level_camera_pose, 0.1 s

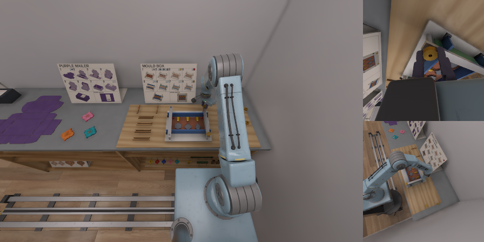R 160 647 617, 0 100 0, 64 0 -77, 25. Base. Head 0 54. Camera 741, 0 81 59, 100 0 0
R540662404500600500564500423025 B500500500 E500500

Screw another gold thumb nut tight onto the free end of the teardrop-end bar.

R541662405500600500518500402015
